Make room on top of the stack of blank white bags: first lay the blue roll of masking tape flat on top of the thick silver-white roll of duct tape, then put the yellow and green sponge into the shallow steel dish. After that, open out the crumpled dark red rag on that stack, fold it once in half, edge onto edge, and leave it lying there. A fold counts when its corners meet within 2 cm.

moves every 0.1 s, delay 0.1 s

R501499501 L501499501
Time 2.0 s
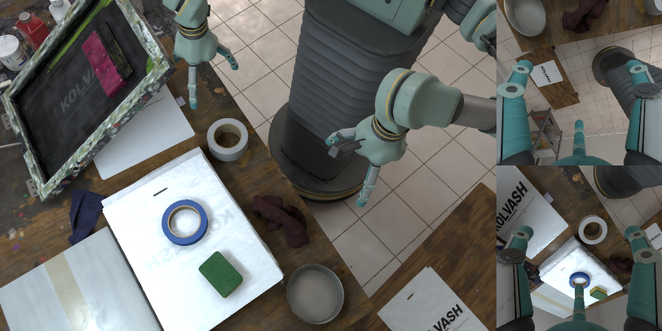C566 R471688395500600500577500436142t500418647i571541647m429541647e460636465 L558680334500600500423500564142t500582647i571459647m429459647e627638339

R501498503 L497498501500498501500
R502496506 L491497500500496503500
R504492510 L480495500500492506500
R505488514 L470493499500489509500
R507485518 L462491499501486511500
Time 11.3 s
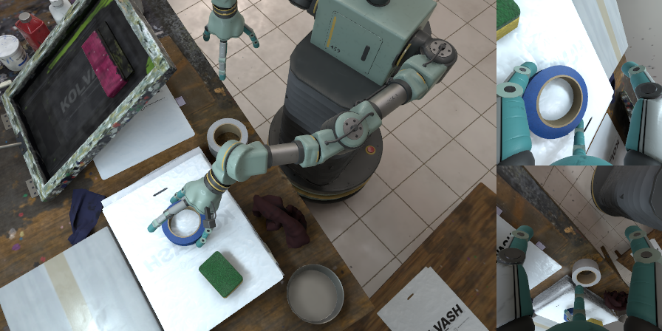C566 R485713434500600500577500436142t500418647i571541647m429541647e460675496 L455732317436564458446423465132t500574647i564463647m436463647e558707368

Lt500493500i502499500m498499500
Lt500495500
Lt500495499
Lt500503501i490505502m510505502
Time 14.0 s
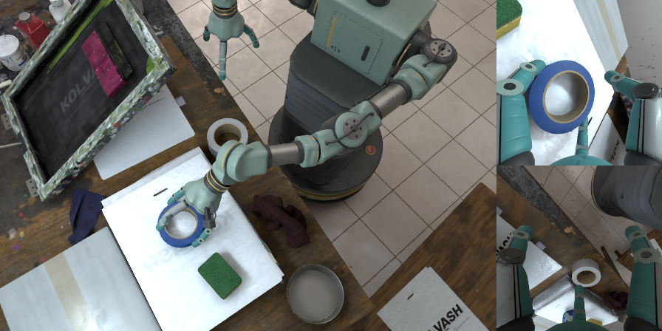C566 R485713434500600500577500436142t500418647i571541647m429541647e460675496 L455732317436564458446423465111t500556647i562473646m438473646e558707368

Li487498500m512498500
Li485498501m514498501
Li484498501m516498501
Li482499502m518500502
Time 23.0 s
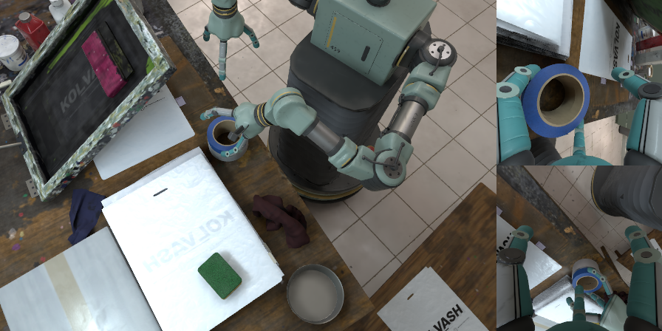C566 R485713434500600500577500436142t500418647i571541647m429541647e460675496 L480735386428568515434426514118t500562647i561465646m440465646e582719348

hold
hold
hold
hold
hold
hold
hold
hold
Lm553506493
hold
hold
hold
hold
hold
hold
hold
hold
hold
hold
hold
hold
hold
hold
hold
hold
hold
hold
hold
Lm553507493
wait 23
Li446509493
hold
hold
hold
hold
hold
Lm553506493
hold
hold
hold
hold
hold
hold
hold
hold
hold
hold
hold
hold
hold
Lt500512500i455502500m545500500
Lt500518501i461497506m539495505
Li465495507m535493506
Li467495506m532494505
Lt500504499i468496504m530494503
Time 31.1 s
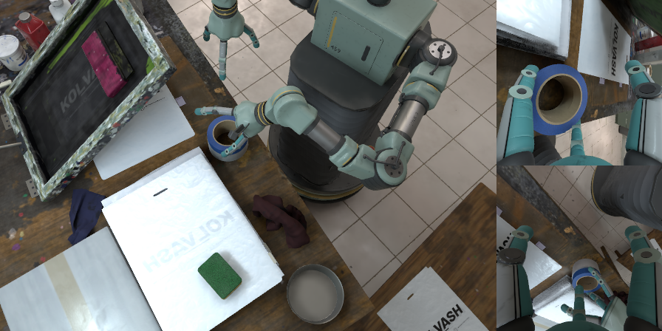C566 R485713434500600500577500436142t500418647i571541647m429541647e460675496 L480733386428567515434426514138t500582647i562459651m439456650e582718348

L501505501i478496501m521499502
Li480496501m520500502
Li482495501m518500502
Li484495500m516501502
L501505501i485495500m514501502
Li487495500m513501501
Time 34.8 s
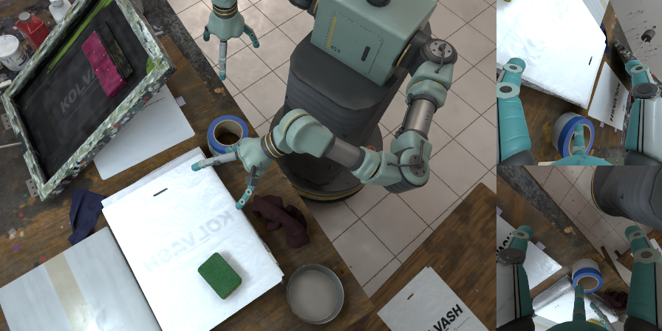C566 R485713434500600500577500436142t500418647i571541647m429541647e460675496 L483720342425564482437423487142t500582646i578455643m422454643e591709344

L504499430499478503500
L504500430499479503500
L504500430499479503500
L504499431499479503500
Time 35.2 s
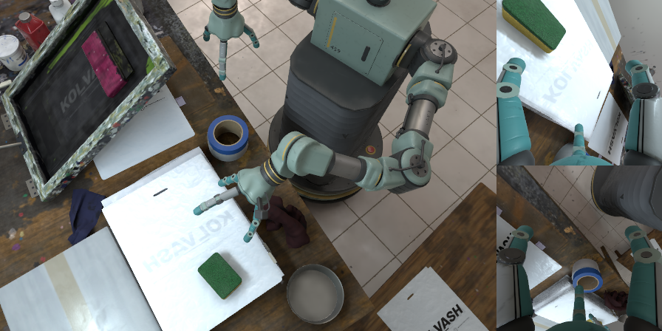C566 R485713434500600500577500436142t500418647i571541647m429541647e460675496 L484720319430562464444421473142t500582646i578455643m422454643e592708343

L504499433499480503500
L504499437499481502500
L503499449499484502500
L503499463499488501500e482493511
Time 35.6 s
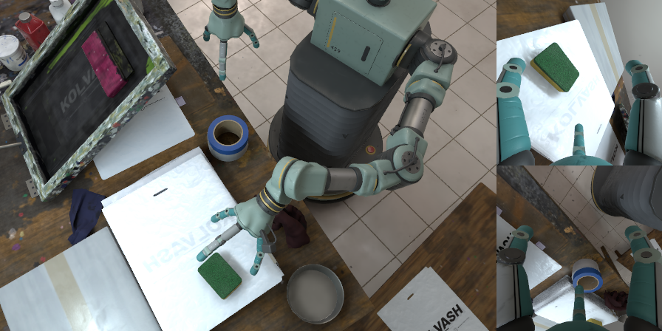C566 R485713434500600500577500436142t500418647i571541647m429541647e460675496 L485721297438560449454420462142t500582646i578455643m422454643e587708345

L502498479499493501500e488495508
Le493497505
hold
hold
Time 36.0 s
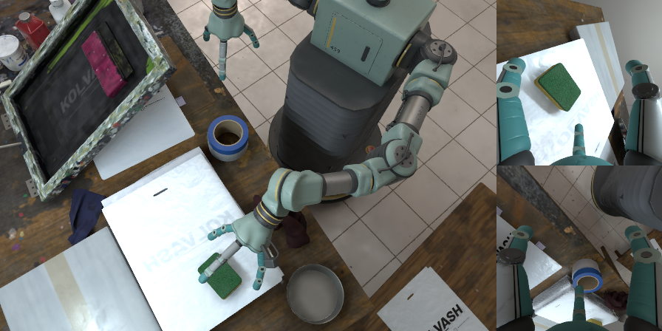C566 R485713434500600500577500436142t500418647i571541647m429541647e460675496 L486721289442559444457419459142t500582646i578455643m422454643e583706348

L502499501
hold
L500503499t500491500i486509504m514509504
L496509496t500488500i483510504m517511504
L492517492i484509503m516510503
L487524489t500493500i488507501m512507501
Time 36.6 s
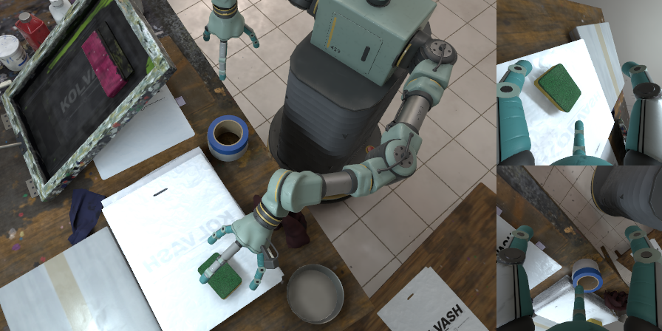C566 R485713434500600500577500436142t500418647i571541647m429541647e460675496 L485721289442559444458419459138t500575647i568461646m433461646e583706348

L486526488t500496500i489506500m510506500
L487522488t500496500i490506500m510506500
L491515492t500496500i490506500m510505500
Lt500495500i495503500m504502500
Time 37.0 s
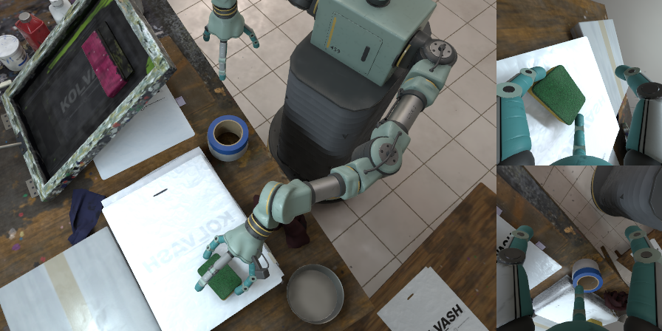C566 R485713434500600500577500436142t500418647i571541647m429541647e460675496 L481729285442559444457419459111t500567647i554469647m446469647e575709352

L500503499t500492500i495502500m505502500
Lt500491500
Lt500499500i494502500m506502500
Lt500498500i489505500m511505500
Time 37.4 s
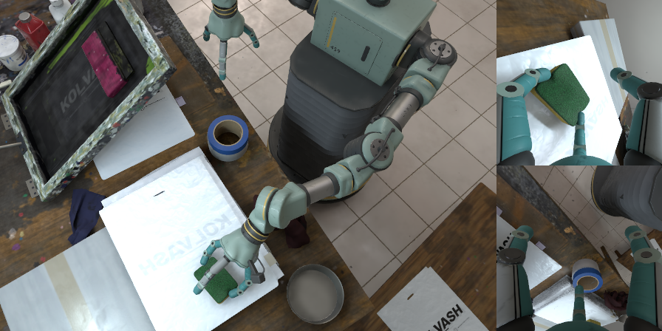C566 R485713434500600500577500436142t500418647i571541647m429541647e460675496 L479731283442559444457419459099t500559647i550473646m450473646e572709355

Lt500498500i498499500m502499500
Lt500498500i498499500m502499500
Lt500496500i494501500m506501500
Lt500498500i499498500m501498500
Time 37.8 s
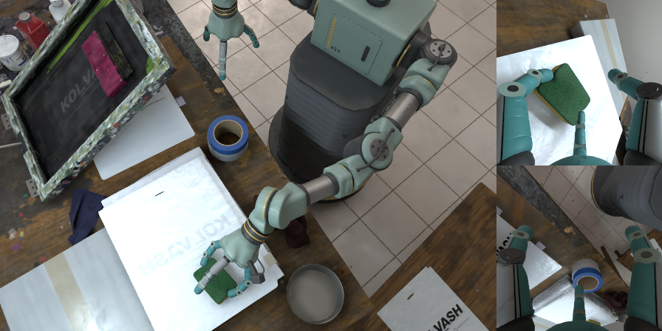C566 R485713434500600500577500436142t500418647i571541647m429541647e460675496 L479731283442559444457419459094t500556647i548475646m452475646e572709355

Li499497500m501497500
hold
Li498497501
Li497497501m503497501
hold
Li496498500m504498500
hold
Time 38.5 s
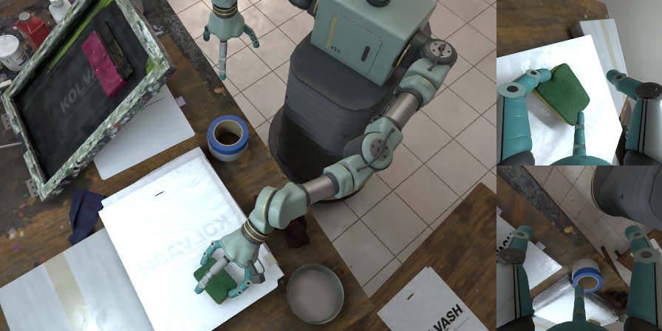C566 R485713434500600500577500436142t500418647i571541647m429541647e460675496 L479731283442559444457419459095t500554647i549472647m451472647e572709355

Li496499500m504499500
L503499502i496499500m504499500
L503493502
L504486502i495499500m505499500
L504480503
L504478503
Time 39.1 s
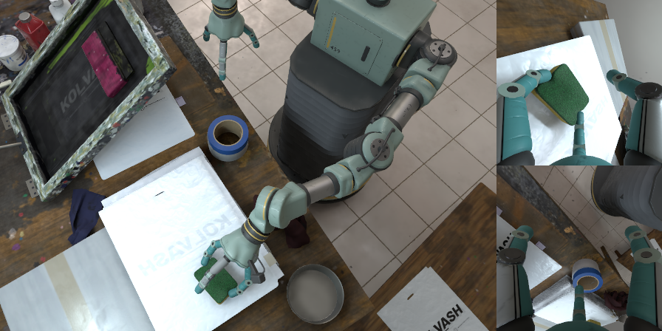C566 R485713434500600500577500436142t500418647i571541647m429541647e460675496 L479730283442559444457419459094t500554647i548472647m452472647e572708355

L504483503
Li496501500m504501500
Li497502500m503502500
hold
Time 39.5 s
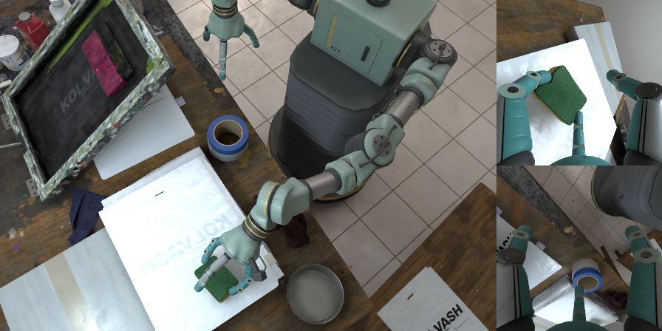C566 R485713434500600500577500436142t500418647i571541647m429541647e460675496 L480725284442559444457419459093t500554647i547471647m454471647e572705355

Li497502499m503502500
hold
Lm503502500
L503498502i498501500
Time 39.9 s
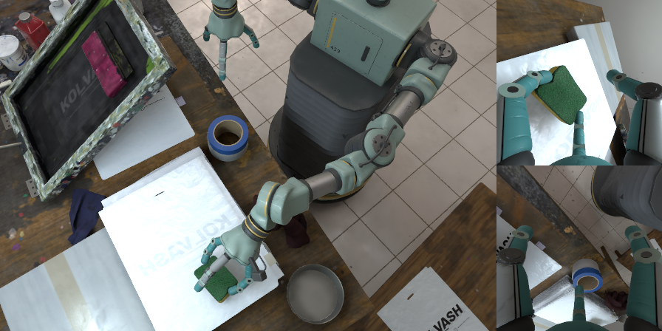C566 R485713434500600500577500436142t500418647i571541647m429541647e460675496 L480725284442559444457419459092t500555647i546472646m453472647e572705355

L504498503
hold
L504499503
Li498501501
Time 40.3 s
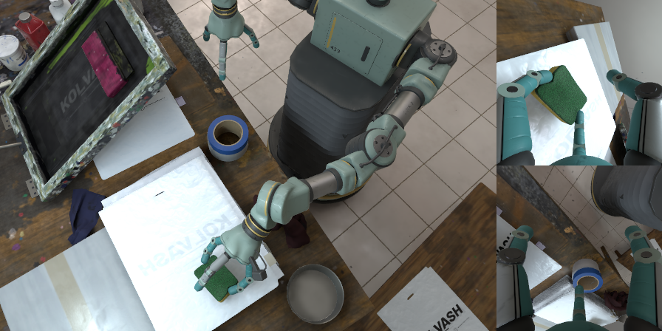C566 R485713434500600500577500436142t500418647i571541647m429541647e460675496 L480724284442559444458419459092t500555647i546473646m453473647e573705355

Lm502501500
hold
Li498501500
Rt500502500i499499500m501499500
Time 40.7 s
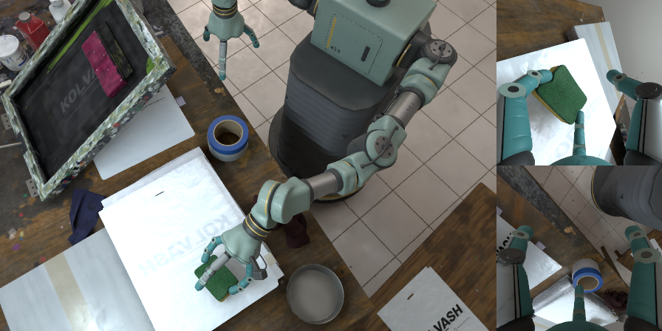C566 R485713434500600500577500436142t500418647i571541647m429541647e460675496 L480725284442559444457419459092t500555647i547473647m453473647e573705354

R502499496500498501500t500510500i492495500m508495500 L506498501500499500500m502500500
R504499491499495501500t500512500i490494500m510494500 L511498500
R506500481499490502500t500511500i491495500m509495500 L519498498500497500500
R508500472498485503500t500507499i491495499m509495499 L527498496501497500500
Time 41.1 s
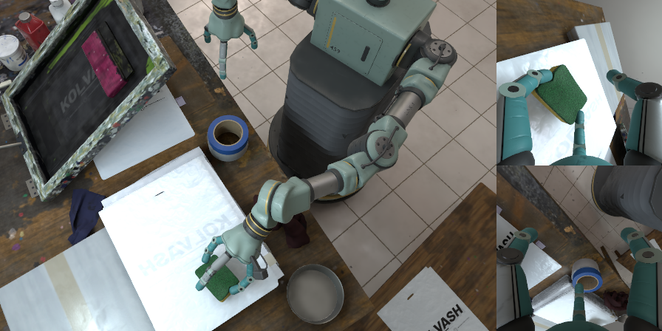C566 R485713433500600500578500438131t500427647i564537647m436537647e460675495 L481725284442559444458419459092t500555647i547473647m453474647e574706353

R509500464498480505500t500506500i491495500m509495500 L533498496501496500500
R510500460497478505500t500505500i491495500m509495500 L537498495501495499500m502499500
R510500458497477505500t500506500i490494500m510494500 L538498495501495499500
R510501458497477505500t500507500i490494500m510494500 L539498495501495499500i497500500
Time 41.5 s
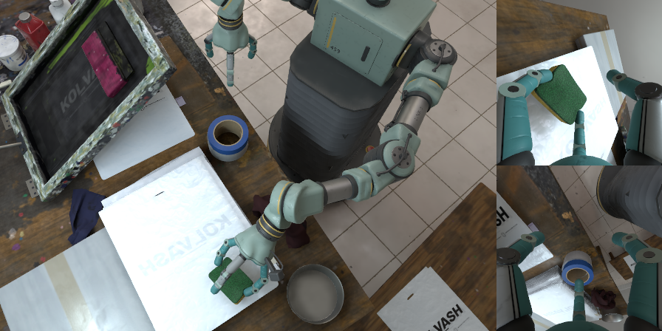C566 R487713423496600497589502454109t500435647i553531647m447531647e462673486 L490724283445559442459420457092t500555647i547473647m453473647e584707347

R509501458497477505500t500508500i490494500m510494500 L539497495501495499500i497500499
R509501458497477505500t500508500i490494500m510494500 L539498495501495499500
R509500459497477505500t500508500i496498500m504498500 L538497494501495499500
R510500459497477505500t500508500i496498500m504498500 L538498495502495499500i498499500
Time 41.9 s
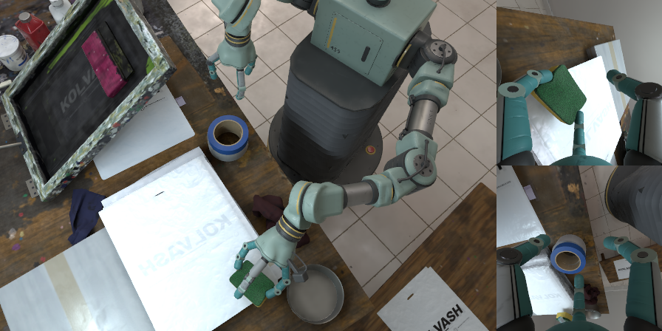C566 R490714409492599493597506478085t500444647i542524647m458524647e465671475 L502724281449561439461420454092t500555647i547473646m453472647e596707342

R509501459497476506500t500508500i497499500 L537497495502494499500
R509501458497476506500t500501500m503498500 L537497495501494499500m502501500
R509501458497476505500t500508499i487492497m513492497 L537497494501495499500
R509501459497477505500t500504500i499499500m501500500 L538498494501495499500
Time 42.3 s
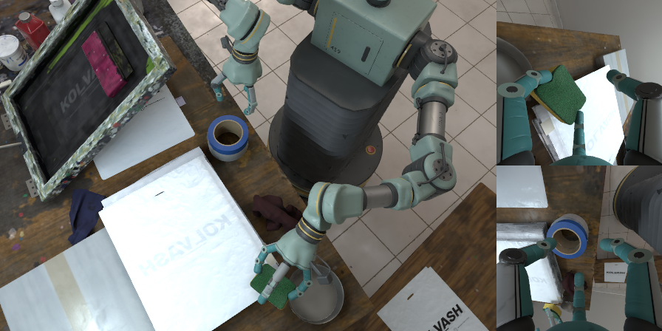C566 R493715395489599488599511503074t500453647i538522647m462522647e470670465 L514724279453562437463422450093t500555647i547472646m453472647e605707339

R509501459497477505500t500510499i490494498m510495498 L538497494501495499500
R509501459497477505500t500501500i506503501m494503501 L537497495501495499500
R509501459497477505500t500499500 L537497495501495500500i498501501
R508501459496477505500 L536499496501495499500
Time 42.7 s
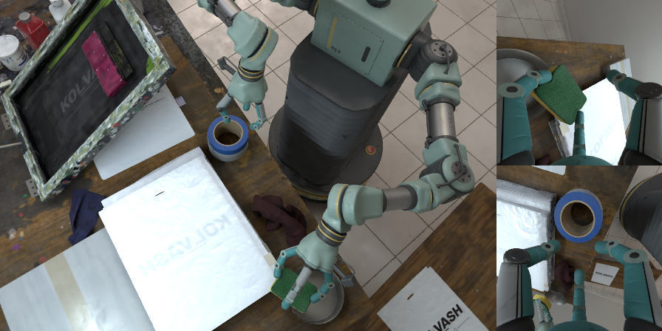C566 R496715381488598482594517528058t500460646i531518646m469518646e475670455 L526724276457563435465422447093t500555647i547472646m453473647e615706338

R508502459496477505500m497502500 L532503496501495499500
R508504459496477505500i501501500m499501500 L526510497501496499500
R508506459497476505500 L518519498
R508509459497476505500 L510529500
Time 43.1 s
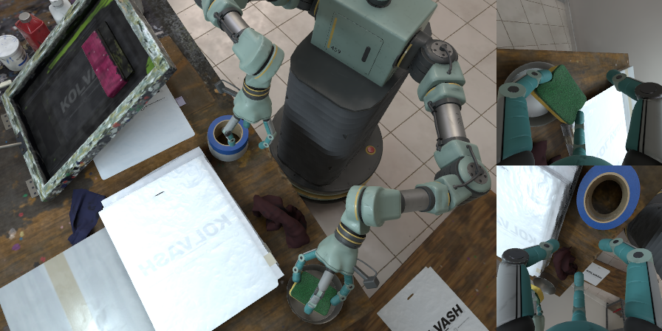C566 R499716367488596475583523551069t500457646i537521647m463521646e480672446 L537725275461564434468423445093t500555647i547473647m453473647e624707337

R508510460497477505500 L504534501500499500500m503500500
R508511462497478505500 L501536502
R506509469497482504500 L500531502i497501499
R505506476498486503500 L500523502
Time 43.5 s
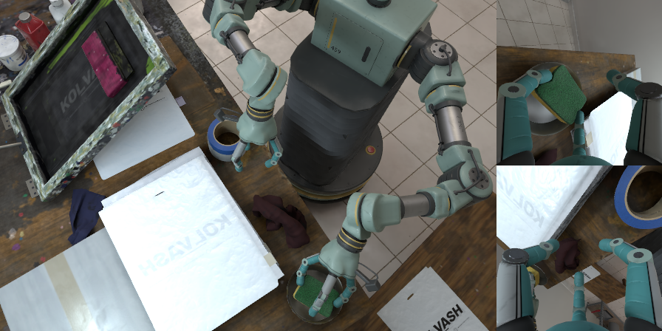C566 R502719354490595470566529569069t500457646i537521647m463521646e485676438 L539735274462564433468423444093t500555647i547473647m453473647e627713336

R503503486498491502500 L500514502
hold
Li498501500
Lm503501500
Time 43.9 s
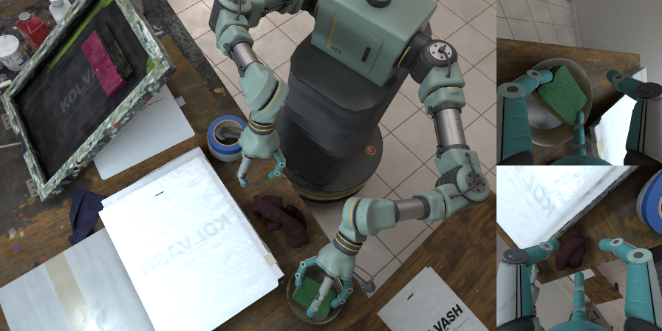C566 R503721347492594467555532577069t500457646i537521647m463521646e488678433 L539742274462564433469423444092t500555647i546474646m453473647e627716336

hold
hold
Li498499501
hold
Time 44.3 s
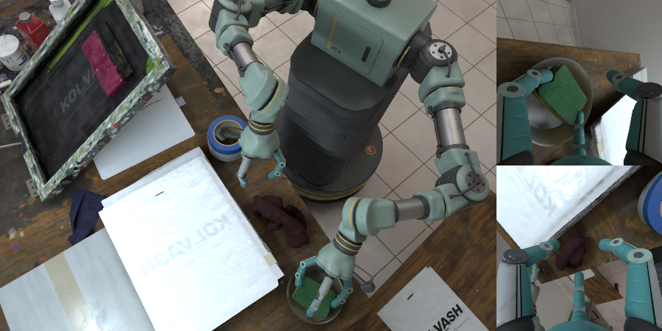C566 R503721347492594467555532577069t500457646i537521647m463521646e488678433 L539742275462564433468423444092t500555647i547474646m453473647e627716336

R499499502 L499498501
R498499503 L498498501i498499500m502501500
L497498501
L498498501i498499500
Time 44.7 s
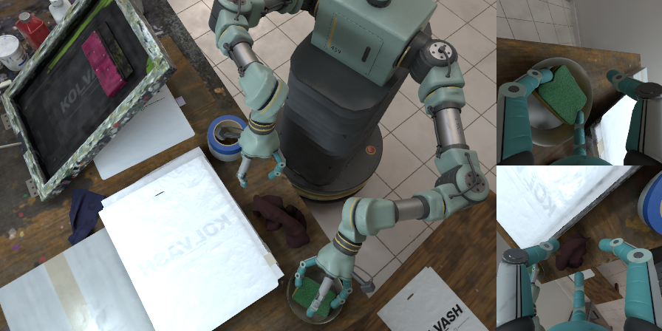C566 R503721347492594467555532577069t500457646i537521647m463521646e488678434 L539742274463565433468424444093t500555647i547473647m453473647e627716336

hold
hold
L500499502t500503500i501498500m500499500
L500500502t500511499i509493499m491494500
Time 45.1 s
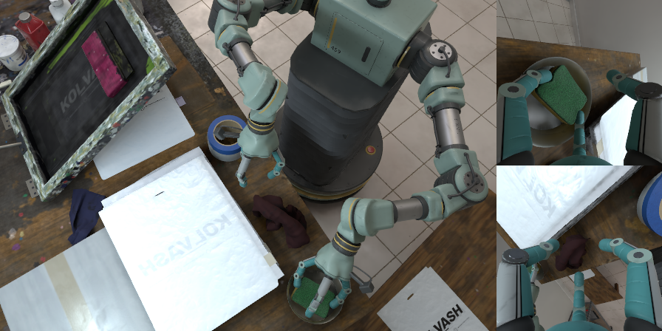C566 R503721347492594467555532577069t500457646i537521647m463521646e488678434 L539742274462564433468424444093t500555647i547472647m453473647e627716336

L500501502t500514500i514491499m486491500
Li515491499m485491500
R500499501 Li515492498m485491498
L501502501i513493497m487491497
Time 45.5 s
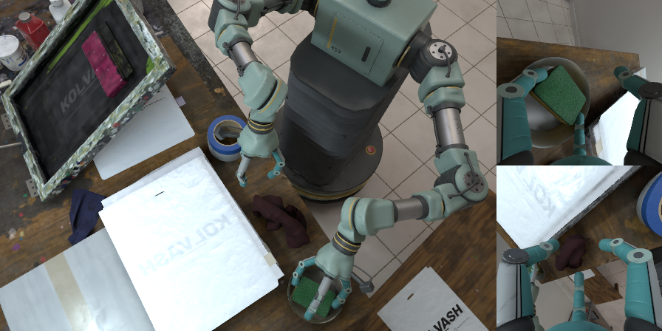C566 R503721347492594467555532577069t500457646i537521647m463521646e488678434 L539741274462564433469423444113t500567647i554467648m446469648e627716336

L500501501i512493496m487492496
L500500501i513493496m486492496
L500498501m485492496
L501495501i514494496m484492495
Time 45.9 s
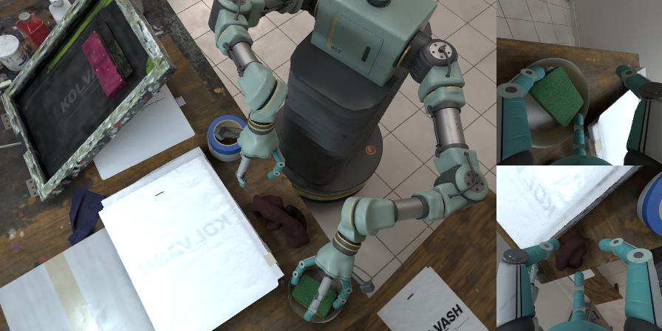C566 R503721347492594467555532577069t500457646i537521647m463521646e488678434 L539741274462564433469423444116t500569647i556466648m445467648e626716336

L501486502i514494495m483493495
L500477502i515494495m483495495
L500470502i515495495m483496495
L500470502i514497496m485498495
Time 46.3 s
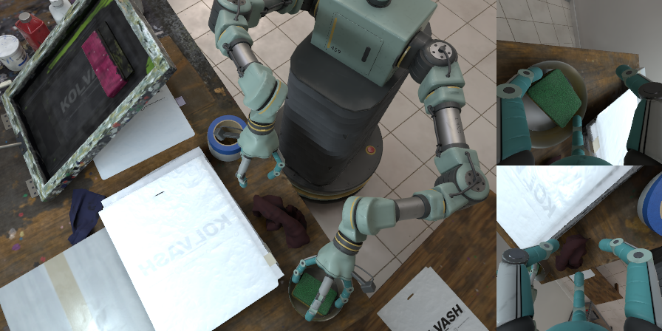C566 R503722347492594467555532577069t500457646i537521647m463521646e488678434 L539738274463565433468424444123t500569647i558463647m442461647e626714336

L500478502i499502501m502503501
Li491505503m510505503
Li490505503m511505504
Li493503502
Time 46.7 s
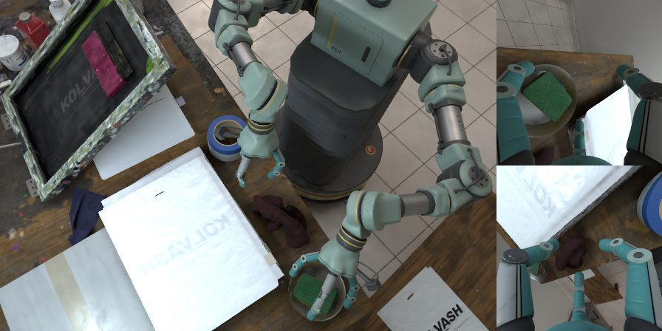C566 R503721347492594467555532577069t500457646i537521647m463521646e488678434 L539731274462564433468423444133t500569647i567462645m432462644e626710337

Lm504502501
hold
Lt500502500i497501500m502501500
L500498505501501499500t500494500i490506500m509505500
L500497510503502497500t500490500i489506500m510506500
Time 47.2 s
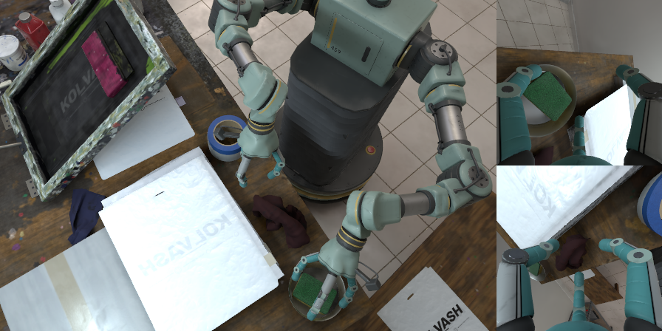C566 R503721347492594467555532577069t500457646i537521647m463521646e488678434 L539730274462564433468423444123t500569647i560465647m440465647e625710337

L500495518506504494500t500490500i489506500m510506500
L500493526508506492500t500492500i489506500m510506500
L500491532511508490500t500495500i489506500m510506500
L500491537512509488500t500495500i490506500m510506500
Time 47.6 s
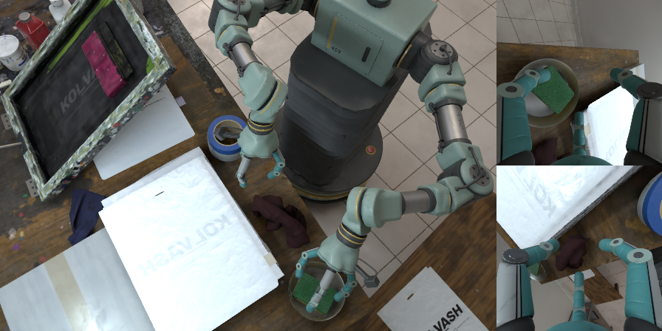C566 R503721347492594467555532577069t500457646i537521647m463521646e488678434 L539730278463569438463428441097t500559647i548472646m451472647e625707337

L500491538513510487500t500493500i496503500m504502500
L500491539514510487500t500492500i496503500m504502500
L500491539514510487500t500491500m503502500
L500491540514509487500t500501500m502501500
